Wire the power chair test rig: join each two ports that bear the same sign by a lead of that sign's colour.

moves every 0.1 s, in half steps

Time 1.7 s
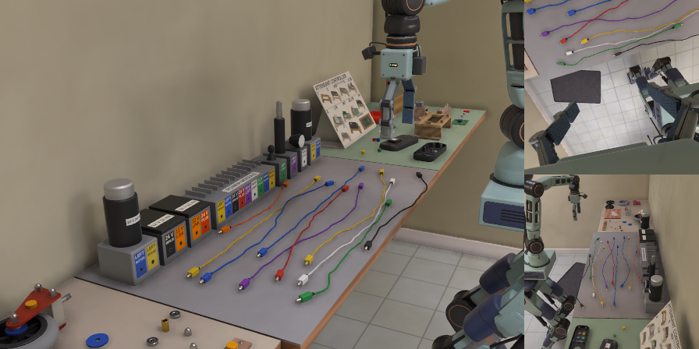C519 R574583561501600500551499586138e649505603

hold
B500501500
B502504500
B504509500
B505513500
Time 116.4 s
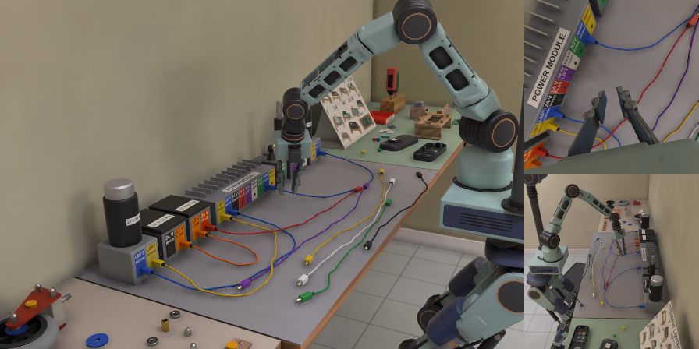C519 R517642638495593537599500512025e586524586

R578502563500538498500
R578502563500538498500
R578502561500538500500
R578504561502538500500
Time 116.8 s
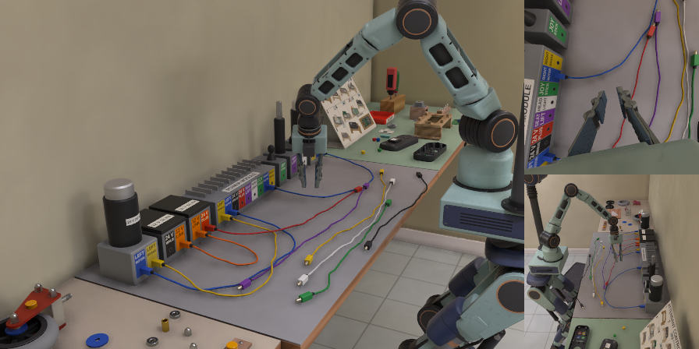C519 R534642651506593536599500483025e588522589

R578502563502538498500
R578502563500536498500
R580502563500538500500
R578502561500538500500
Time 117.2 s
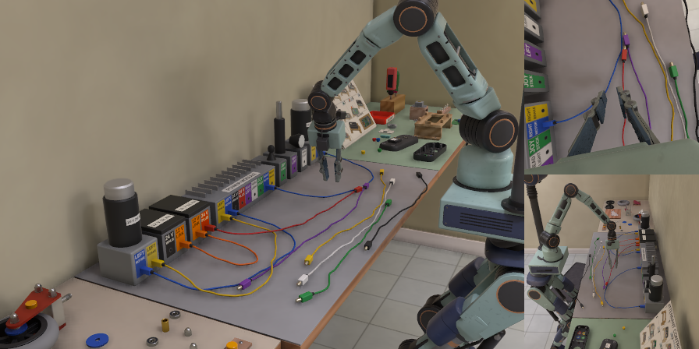C519 R552643665516593533590500456025e589521594

R578502563500538498500e497500536
R576502563500536498500e495502538
R574502559500534498500e493502534
R560502546502528500500
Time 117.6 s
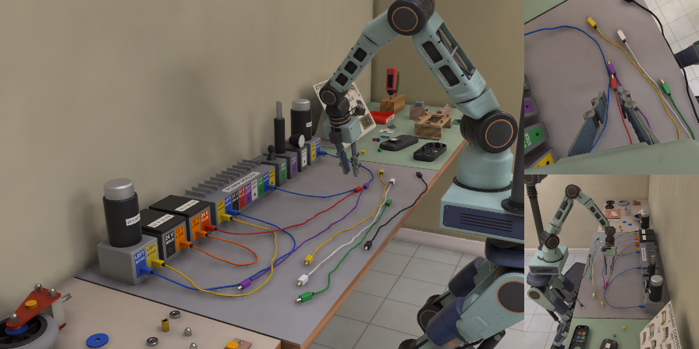C519 R568643678525593528575500434025e588521602

R545502534502522500500
R525500519
hold
hold
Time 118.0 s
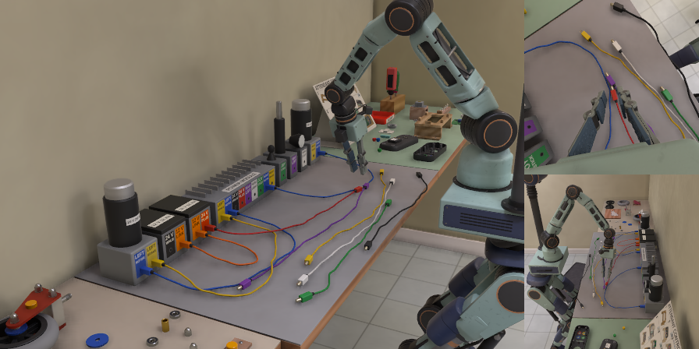C519 R572643682526593526571500429025e587521605

hold
R496522496500498500492
R496544494500494500500
R496556494500492498500
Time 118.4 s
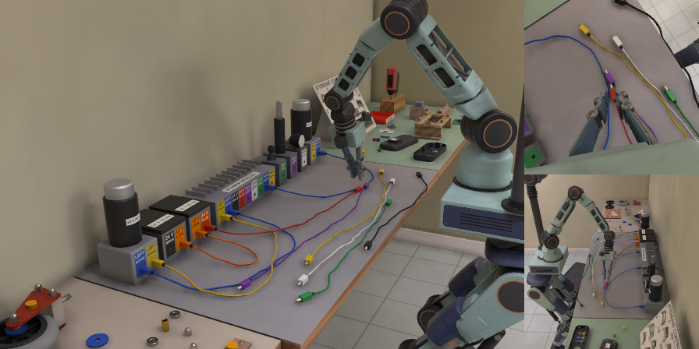C519 R572649681526593527573500431017e585523605

R498552496
R500542498500498500500
R500528498
R500514500
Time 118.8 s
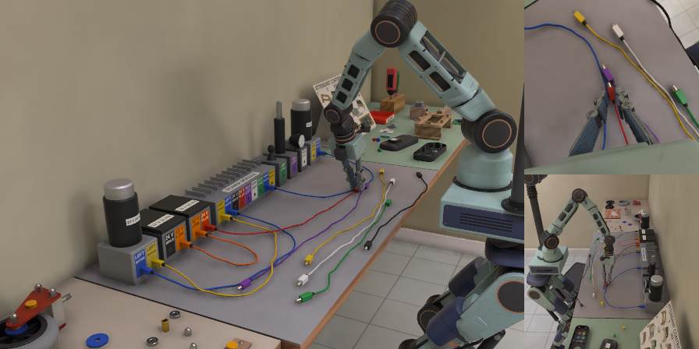C519 R571657680526593528574499432017e579528607

hold
hold
hold
R500500500500500500483
hold
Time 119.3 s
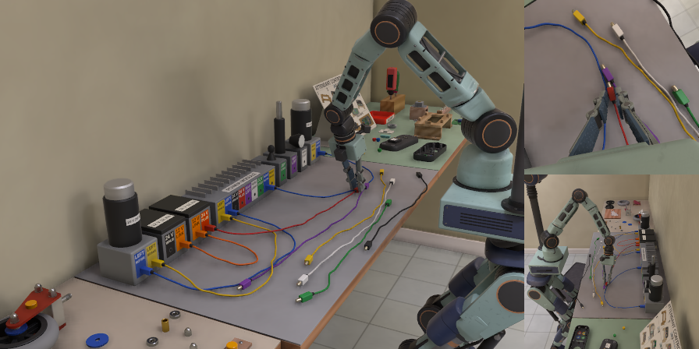C519 R572658680526593528574500432016e579528607

hold
hold
hold
hold
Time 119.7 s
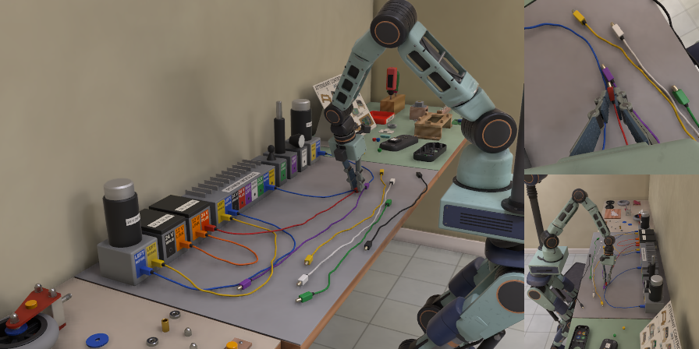C519 R572658680526593528574500432012e579528607

hold
hold
R498476498500490500500
R494452496500478500500
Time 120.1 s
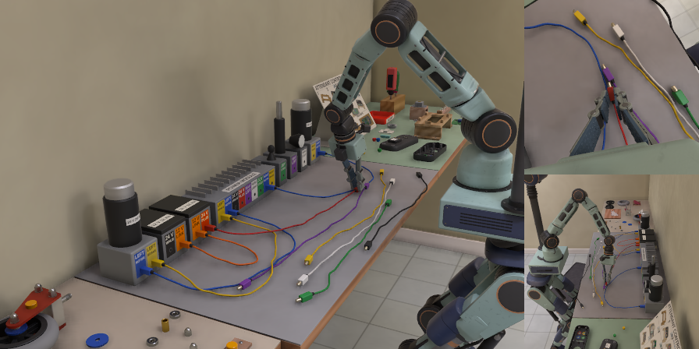C519 R571656680525593528576499435012e580527607

R483446487500470502500
R469456481500468500500
R457470474500466498500
R449482470500464500500
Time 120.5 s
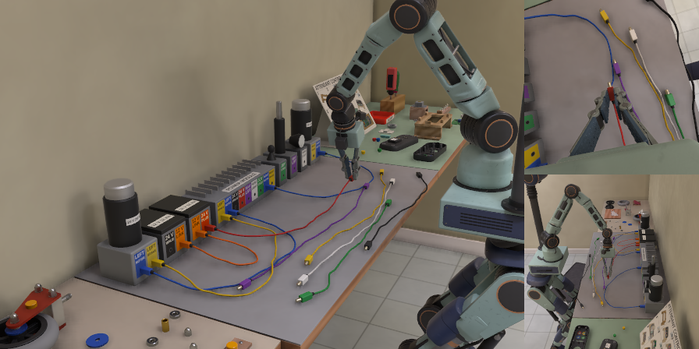C519 R565646676517593533589500455012e590519602

R443492466500462500500
R441496464500462500500
R439496464500464500500
R439496462500464502500
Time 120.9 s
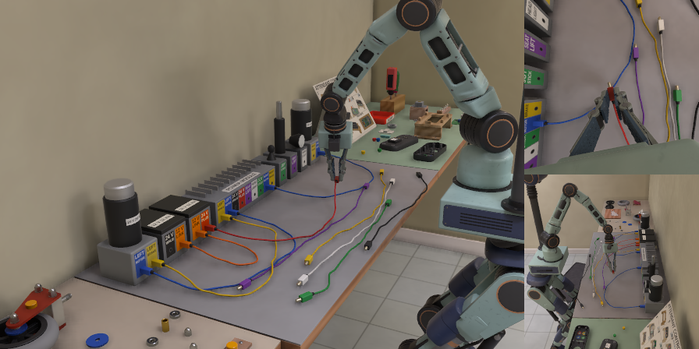C519 R552645669508593537598499482012e592518599

R441498464498464502500
R441498464498462500500
R439498464500462500500
R439498464500464502500
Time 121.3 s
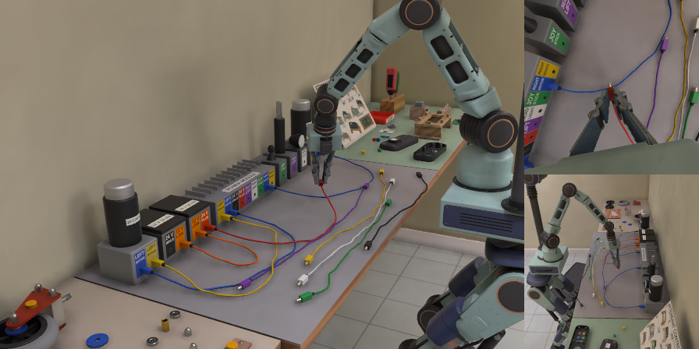C519 R539644661497593537600500510012e592518598

R441498464500464500500
R441496466500464500500
R441498464500464502500
R439498464500462502500
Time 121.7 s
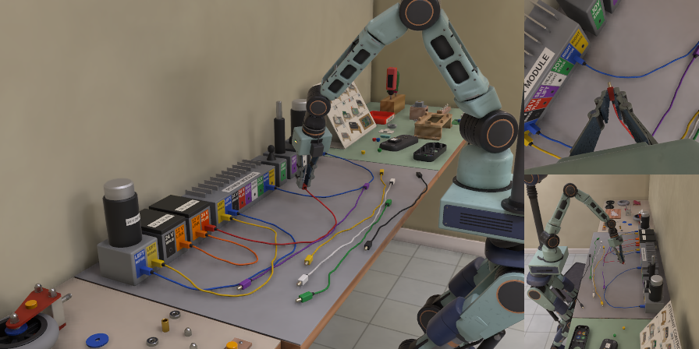C519 R526644653487593535593500536012e592518598

R441498466500462500500
R439496466498464500500
R441496466498464500500
R439496464500462502500
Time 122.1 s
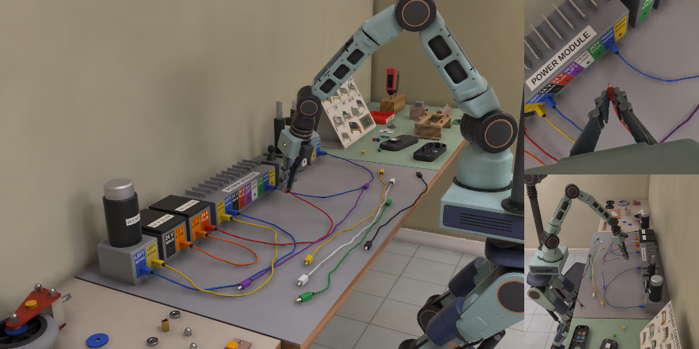C519 R513643646478593530579499561012e590519601

R439500466500462502500
R439506470500464502500
R439518478500466500500
R443528486500468500500
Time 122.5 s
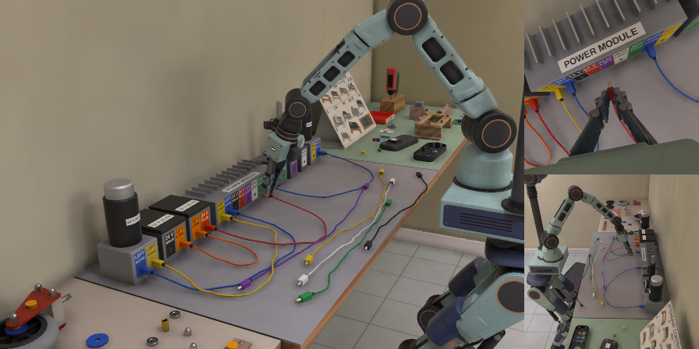C519 R499645639471593523560499580012e585523605

R456536498498476502500
R470536505498484502500
R486522505
R496506500
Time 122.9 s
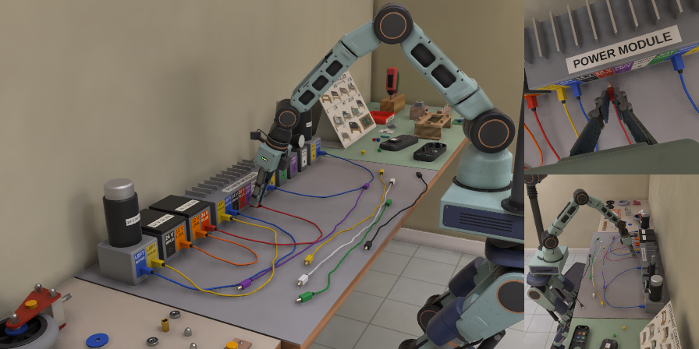C519 R492652639468593518549500587012e579528611

hold
hold
R490500506
R482500509500500498500
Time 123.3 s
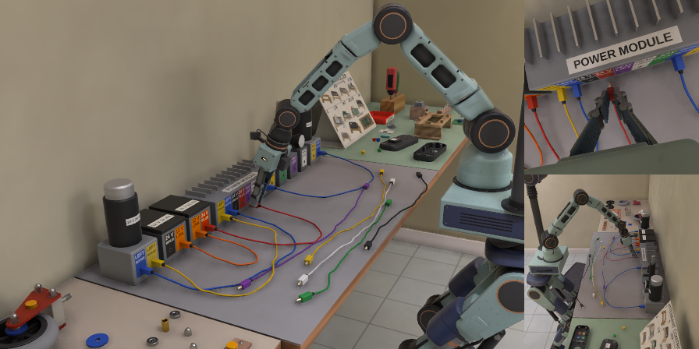C519 R492652639467593518549500587012e579529611

R482502509
R486500507
R488498506
R490500506
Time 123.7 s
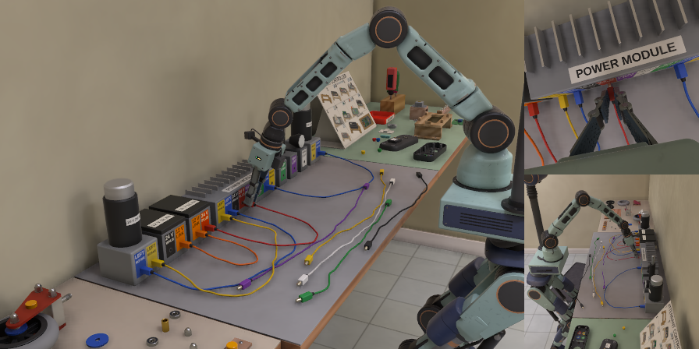C519 R488652641468593518549500587012e577531612

R492498506
R490498506
R492500506502500504500
R494502504
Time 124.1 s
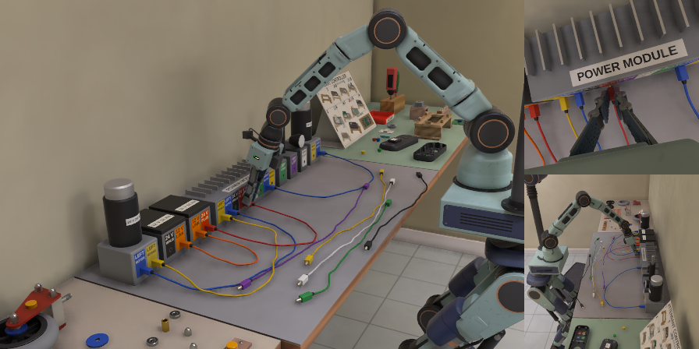C519 R487651642468593518549500587012e576531613

hold
hold
hold
R492502506
R486502509
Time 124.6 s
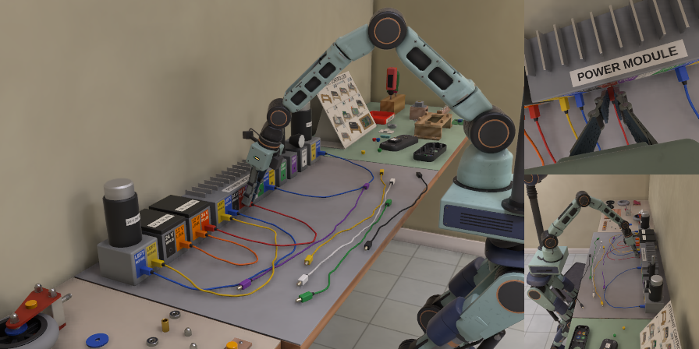C519 R487652642468593518549500587012e576531613

R484502509
R484502509
R484502509500500504500
hold
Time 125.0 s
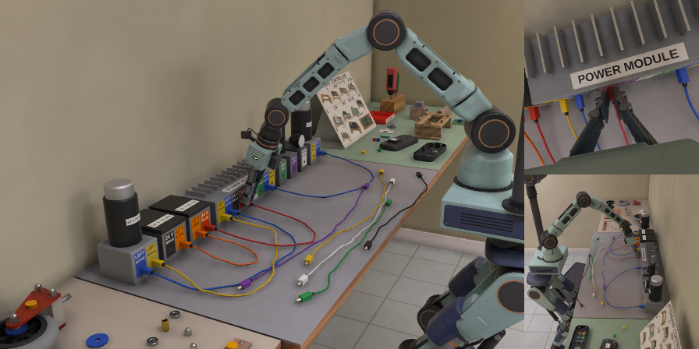C519 R486652642468593518549500587012e575532613

hold
R494500504500500502500
R500500500500500500500
R502500498
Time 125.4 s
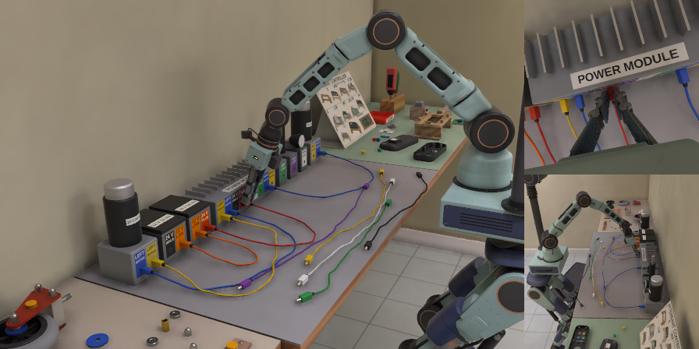C519 R486651642468593517549500587012e576532614

hold
hold
R500500500500500500514
hold
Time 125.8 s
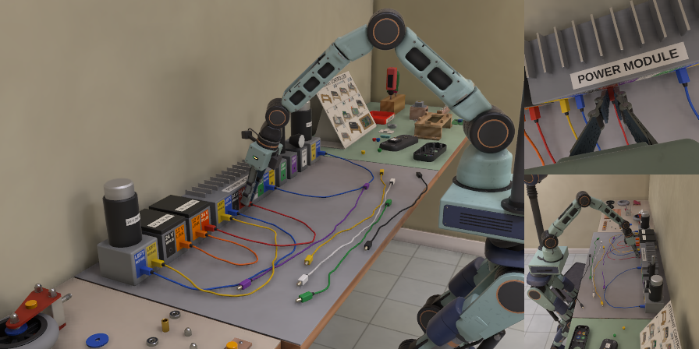C519 R486652642468593518549500587012e576532613

hold
R502496500500502500500
R510474500500508500500
R522452497500516500500
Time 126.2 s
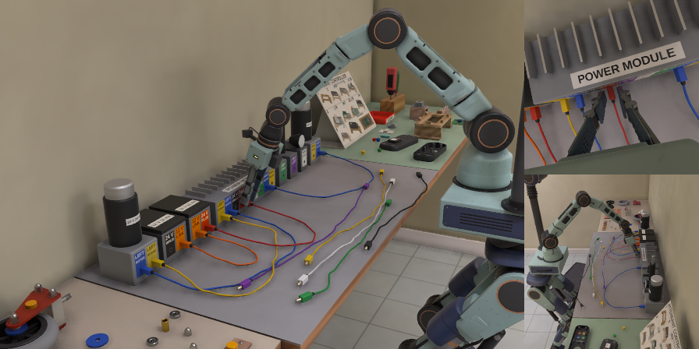C519 R487649642468593519551500586026e577530612

R544450506500526500500
R563462520500534500500
R571480531500536500500
R577494537500536500500
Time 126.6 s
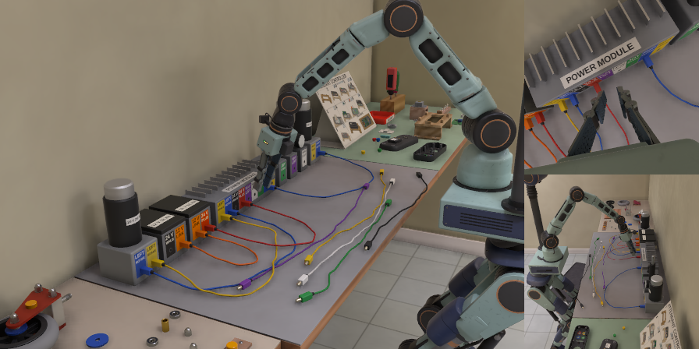C519 R499641646473593526569501572026e585523606

R580502541500536498500
R582502543500538498500
R580502543500538498500
R582504543500538498500
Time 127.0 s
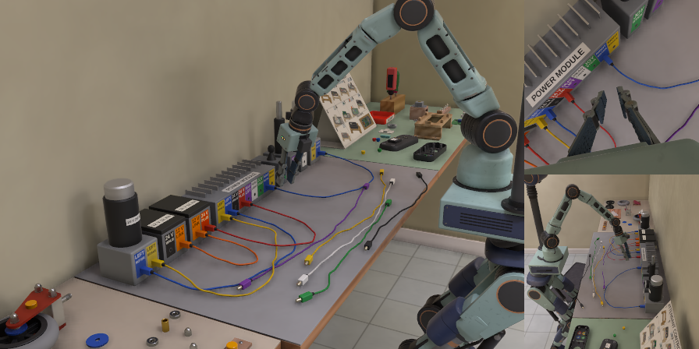C519 R517641655481593532587501550026e590519603

R582504543500536498500
R580504543502536498500
R580504543502538498500
R580502543500538500500
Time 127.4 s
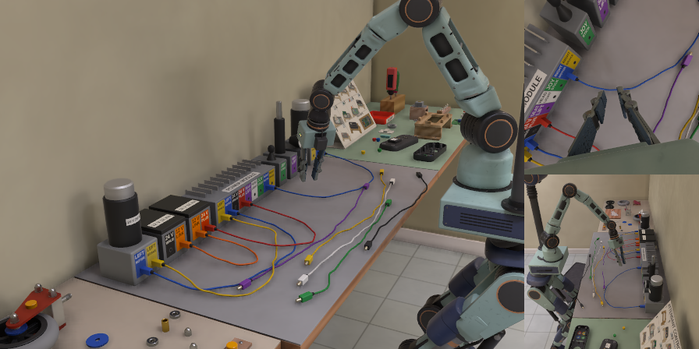C519 R535642664491593536597500524026e594517602

R582502545500536500500
R582504543500536498500
R582504543500536498500
R582502545500536498500
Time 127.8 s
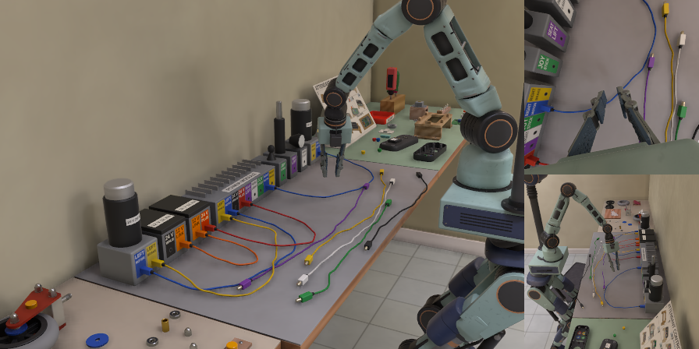C519 R552642674501593537600500497026e596515604

R580502545500536500500
R582504545500538500500
R578502543500536498500
R574502539500534498500
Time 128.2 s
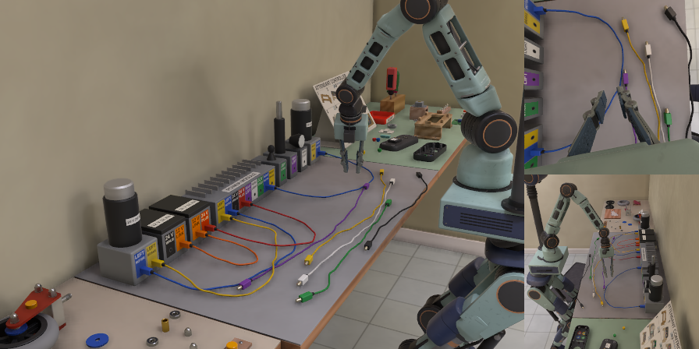C519 R570643684511593535595500470026e596515607

R561502534502528498500
R545502524502520500500
R525502513500512500500
hold
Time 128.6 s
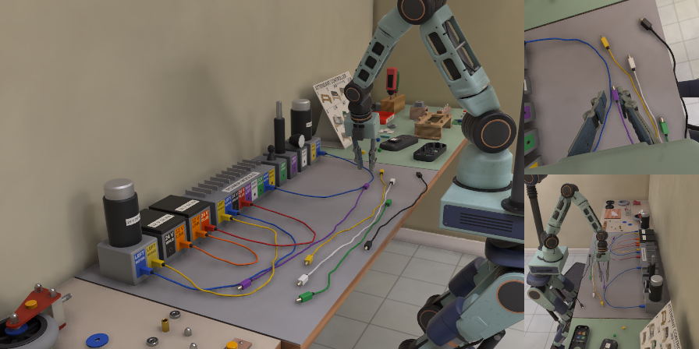C519 R580643689517593533589500454026e596516610

hold
hold
R500520496502498498491
R498544490
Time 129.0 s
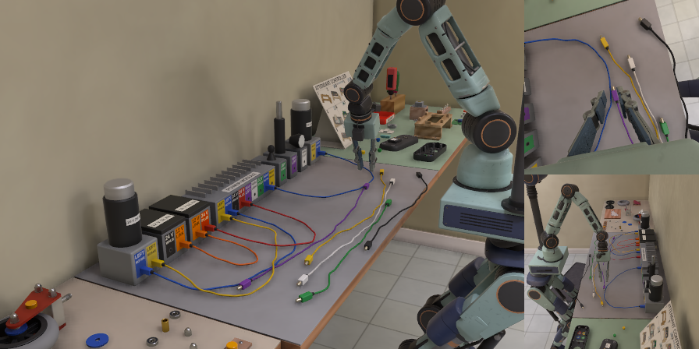C519 R580645689517593533589500455026e594517610

R496556488500498500500
R500552492
R500540494
R500528498
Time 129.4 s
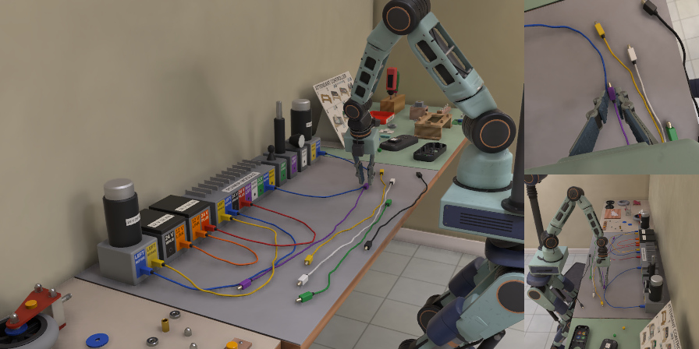C519 R580656687517593534590499455017e587522612

R500514500
hold
hold
hold
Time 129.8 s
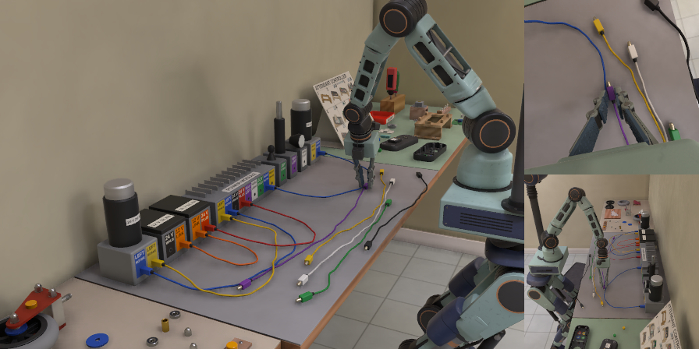C519 R580658687517593534590500456017e586523613

R500500500500500500483
hold
hold
hold
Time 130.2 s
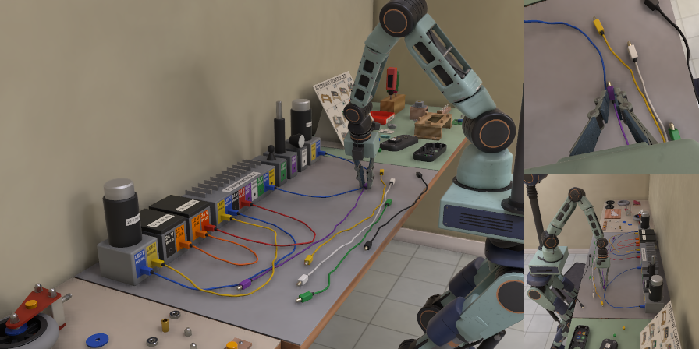C519 R580658687517593534590500456013e586523613

hold
hold
hold
hold
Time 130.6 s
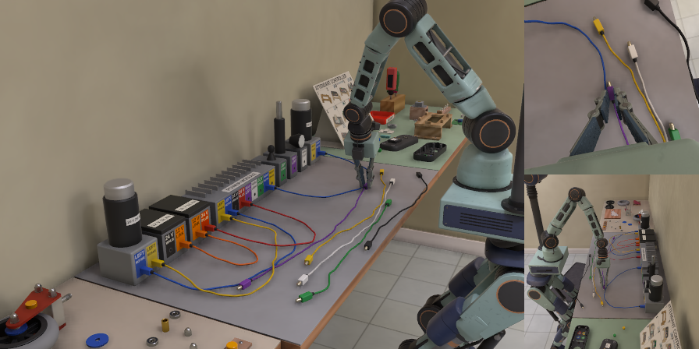C519 R580658687517593534590500456012e586523613

R498476500500490500500
R496452502500478500500
R490448506500472500500
R480458513500468500500
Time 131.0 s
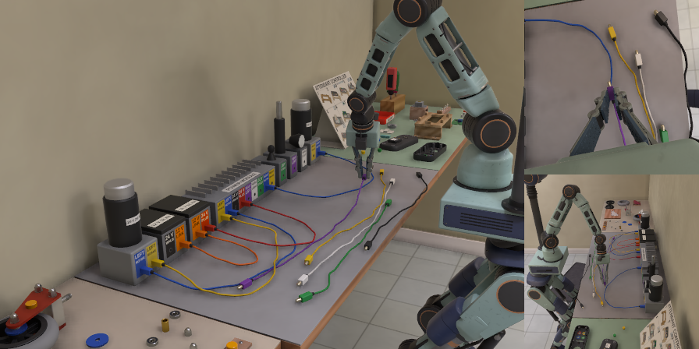C519 R578649688511593536596500471012e594517611

R473470519500464500500
R469480521500462500500
R465488523500464500500
R461494526500464500500
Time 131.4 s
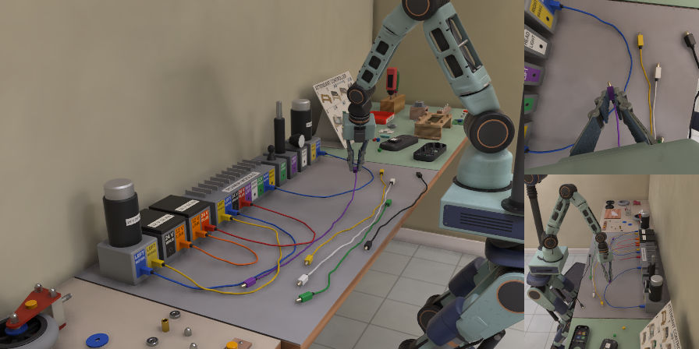C519 R571645692501593537600500499012e600514615

R461496526500464500500
R463496525500462500500
R461496524502462502500
R461496526502464502500
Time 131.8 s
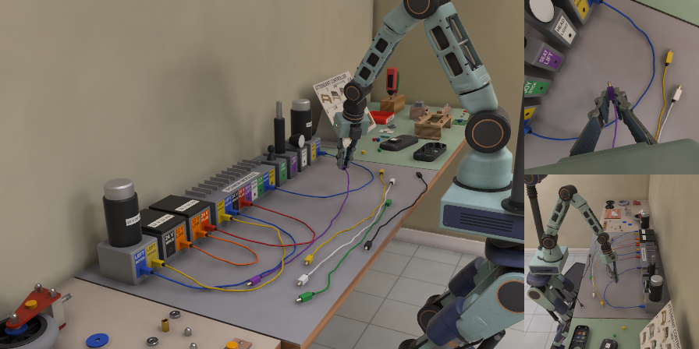C519 R562644698490593536596500527012e602514623

R461496526500464500500
R461496526500464500500
R463496525500464502500
R463496525500462502500
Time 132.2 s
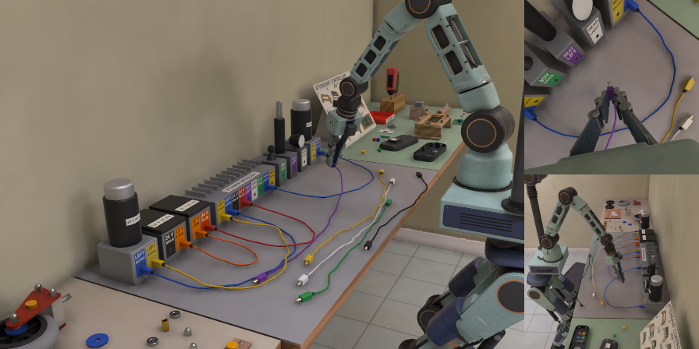C519 R554644703481593532586500552012e606516632

R461496528500462500500
R461498526500464500500
R459502526500462500500
R459508528500462502500
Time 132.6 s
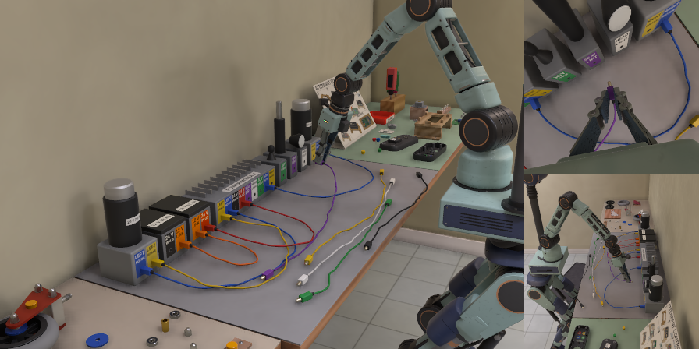C519 R545644709473593525567499574012e609519643

R457518530500464502500
R457528528500468502500
R465534521500478500500
R475534515500486500500
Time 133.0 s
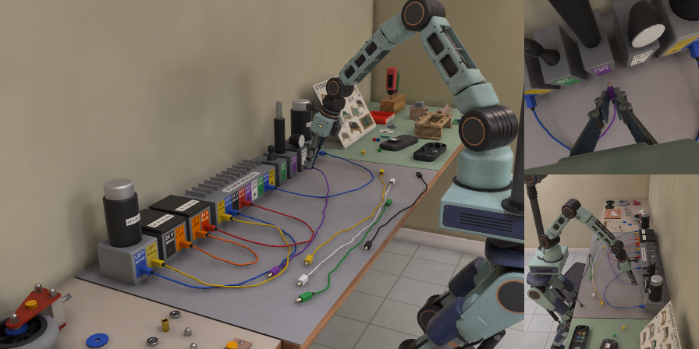C519 R536650714468593518551500586012e609527656

R486522507
R496506502502498502500
hold
hold
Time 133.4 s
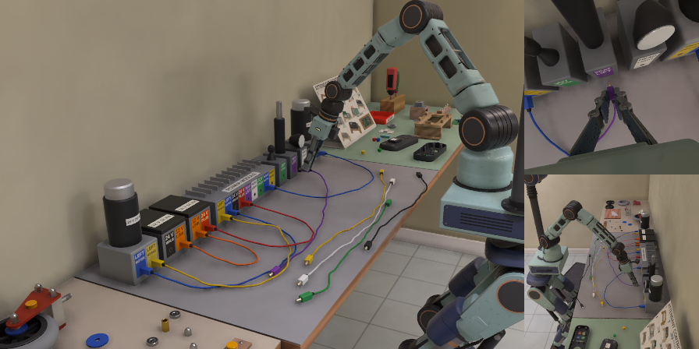C519 R535652715467593519549500587012e609529658

hold
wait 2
R488502504
R478502507
R478502509
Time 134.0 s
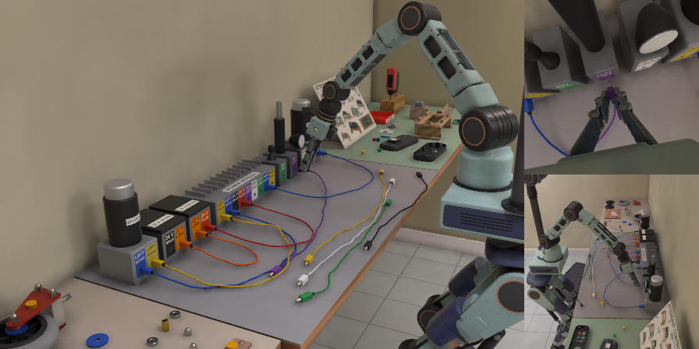C519 R533652716467593518549500587012e607531659

R484500507
R488498506
R490498504
R490498506
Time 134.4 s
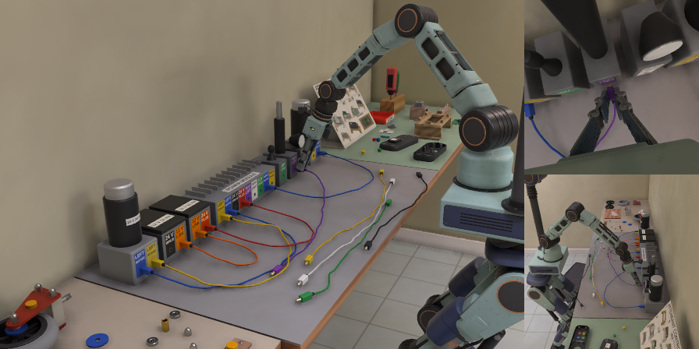C519 R531652717468593518549500587012e605532659

R492498504
R494498504
R494500504502500502500
R494502504
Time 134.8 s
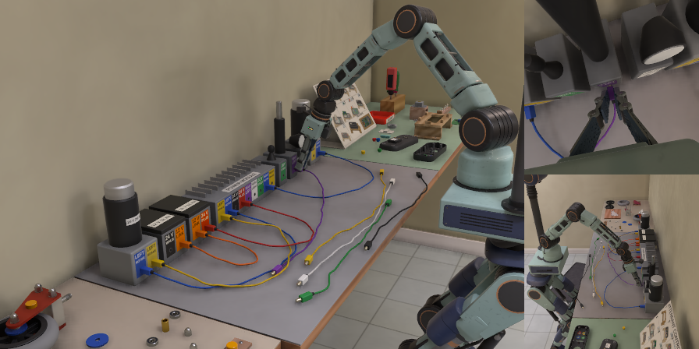C519 R530652717467593518549500587012e605532659

hold
hold
hold
R492500504
R488500508
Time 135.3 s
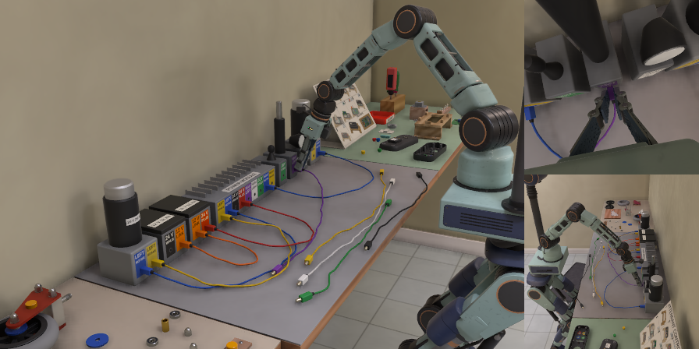C519 R529652718467593519549500587012e605533659

R486500509
R486502509
R486502509502500504500
hold
